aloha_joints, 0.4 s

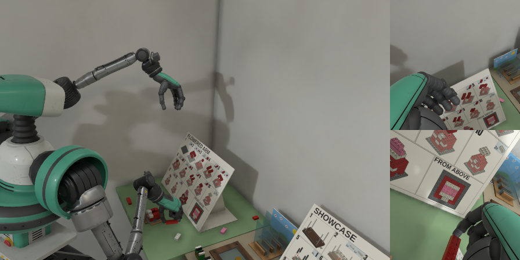R joints 3 29 -15 128 -8 -101 67, 410 -271 59, 1 0 -100, 68 -73 1, 27, tips 15 18 124, 15 76 125, 7 44 64, -10 40 57, -21 41 51. L joints 125 -11 -81 35 111 -79 26, 510 -197 500, -27 -22 -94, -82 57 10, 45, tips 15 -17 124, 21 -77 125, 4 -77 125, -13 -77 122, -28 -80 109. Torso joints 267. Base. Camera -427 -862 878, 79 47 -38, 52 -85 3
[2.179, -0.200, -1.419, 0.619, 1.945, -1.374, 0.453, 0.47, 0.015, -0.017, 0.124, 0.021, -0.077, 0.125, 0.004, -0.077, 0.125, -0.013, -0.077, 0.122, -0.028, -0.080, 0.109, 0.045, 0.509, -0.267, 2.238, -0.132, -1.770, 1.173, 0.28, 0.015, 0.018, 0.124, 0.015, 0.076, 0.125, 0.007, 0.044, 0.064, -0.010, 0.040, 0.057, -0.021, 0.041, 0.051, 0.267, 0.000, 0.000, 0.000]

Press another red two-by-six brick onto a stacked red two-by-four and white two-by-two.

[2.179, -0.201, -1.418, 0.616, 1.945, -1.375, 0.452, 0.47, 0.015, -0.017, 0.124, 0.021, -0.078, 0.125, 0.004, -0.077, 0.125, -0.013, -0.077, 0.122, -0.028, -0.079, 0.109, 0.235, 0.389, -0.516, 2.167, -0.176, -1.779, 1.092, 0.12, 0.016, 0.029, 0.122, 0.016, 0.063, 0.123, 0.007, 0.044, 0.063, -0.010, 0.042, 0.056, -0.021, 0.041, 0.051, 0.267, 0.000, 0.000, 0.000]
